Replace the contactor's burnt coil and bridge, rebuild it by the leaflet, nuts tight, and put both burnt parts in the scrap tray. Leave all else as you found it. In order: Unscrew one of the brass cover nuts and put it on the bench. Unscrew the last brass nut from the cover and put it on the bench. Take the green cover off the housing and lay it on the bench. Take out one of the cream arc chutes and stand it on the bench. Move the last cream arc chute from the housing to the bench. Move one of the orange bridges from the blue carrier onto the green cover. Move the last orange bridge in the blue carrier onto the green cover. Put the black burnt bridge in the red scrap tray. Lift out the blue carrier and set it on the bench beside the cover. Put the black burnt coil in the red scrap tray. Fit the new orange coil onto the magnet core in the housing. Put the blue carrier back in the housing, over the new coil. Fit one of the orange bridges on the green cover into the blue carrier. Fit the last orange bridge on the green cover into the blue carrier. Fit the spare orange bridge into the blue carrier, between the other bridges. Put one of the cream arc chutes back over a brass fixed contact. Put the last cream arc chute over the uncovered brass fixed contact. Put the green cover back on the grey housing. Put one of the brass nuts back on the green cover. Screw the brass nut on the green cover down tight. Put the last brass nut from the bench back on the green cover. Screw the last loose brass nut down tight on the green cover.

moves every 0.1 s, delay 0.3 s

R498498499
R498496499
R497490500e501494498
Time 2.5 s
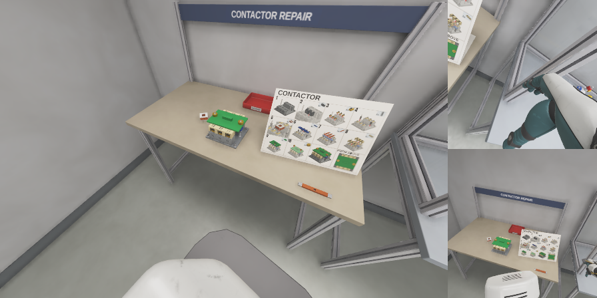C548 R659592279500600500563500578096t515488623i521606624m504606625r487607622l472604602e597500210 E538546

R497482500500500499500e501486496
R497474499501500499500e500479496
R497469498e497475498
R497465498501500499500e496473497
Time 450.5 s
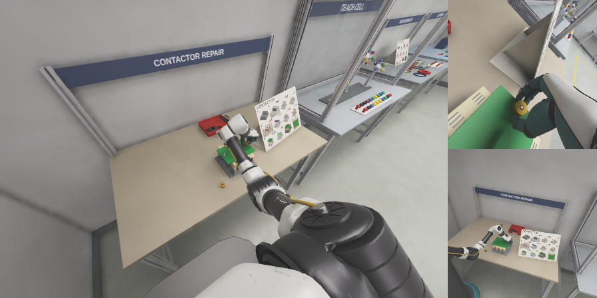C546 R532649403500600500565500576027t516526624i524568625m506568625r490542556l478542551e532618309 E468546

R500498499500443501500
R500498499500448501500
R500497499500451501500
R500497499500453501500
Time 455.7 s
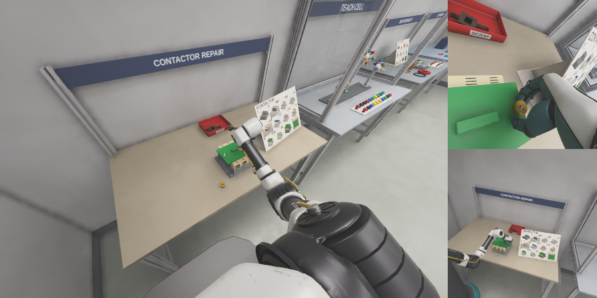C546 R532650403501600500509500600028t516526624i524568625m507569625r490542557l478541552e549620304 E468546

R500497500500452501500
R501497500500455501500m500499500
R500497500499457501500
R500498500499458501500i500501500r500498503l501499504
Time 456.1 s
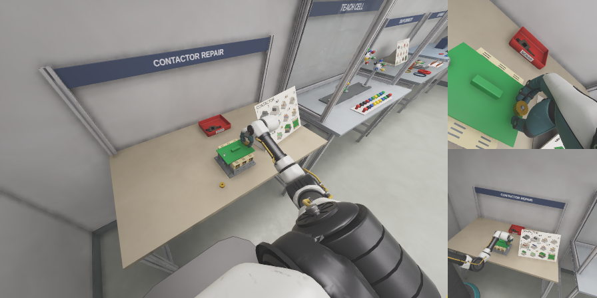C546 R532650403501600500440501580028t516525624i524568625m507569625r490542557l478541552e564612306 E468546

R499497499500463501500
R499497498500477501500l500500502
R499497498500491500500r500500502l500500502
Rt499499500m500501500r500500502
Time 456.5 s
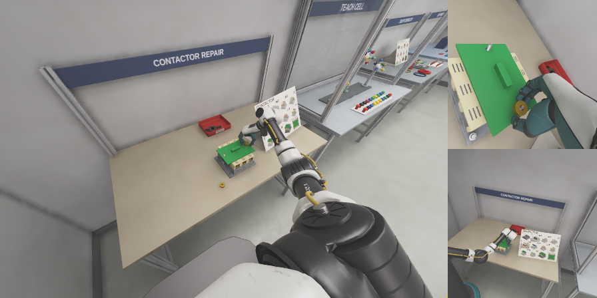C546 R532650404500600500406500533028t516525624i524568625m507569625r490541559l478540554e559603317 E468546

hold
Rr500500502l500500502
Rr500500502
Rt500504500i500496500m500495500r500500504l501499502
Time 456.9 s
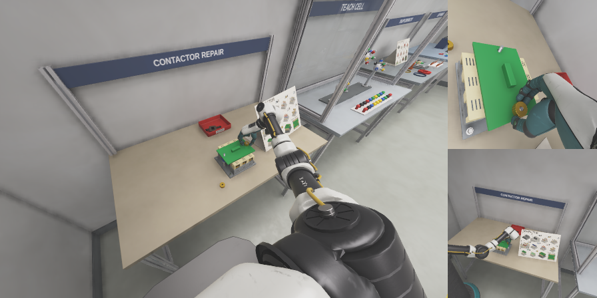C546 R532649403500600500402500520029t515525624i524569625m507569625r490540562l478540557e554599322 E468546

R500498498500501500500
R500498498501504500500t500504500i500496500m500495500
R500498498501510500500t500502500i499500500m500499500
R500498498500519500500t501507498i499498499m500497498r500501498l500501499
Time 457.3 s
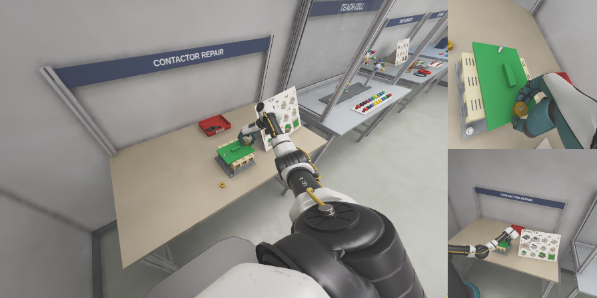C546 R532650403500600500402500520025t515526624i524567625m507567625r490540565l479539559e554599322 E468546

R501498497500531500500t501512497i499496499m499495498r500500497l500500497
R500498497500541500500m499494498l501500497
R499498497500545500500t501511497i499494498m499492497r500500497l501500497
R499498498500546500500r500500497
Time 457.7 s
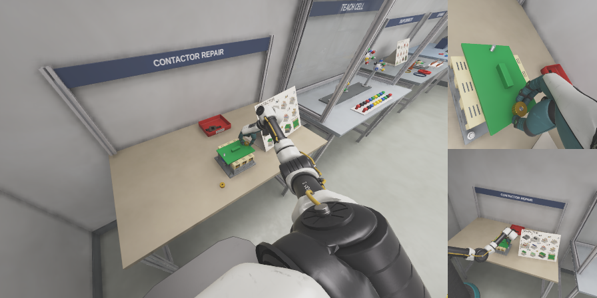C546 R532650403500600500408500538022t515528624i523565625m507566625r490540565l479539559e558602318 E468546

R499498498501547500500r500500497l500500498
R499498498501550500500i499494499r500500497l500500498
R499498498500553500500l500500498
R499498498500556500500r500501497l500501498
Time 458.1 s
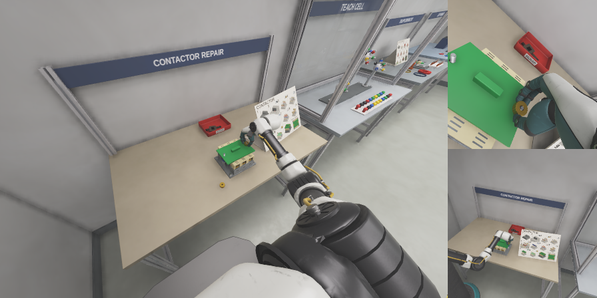C546 R532650403500600500447500585021t514530624i524565625m506566625r491540561l479539555e564611307 E468546

R499498499500557499500
R499498498500559499500
R499498498499559499500r499501499l500501499
R499499499499558499500
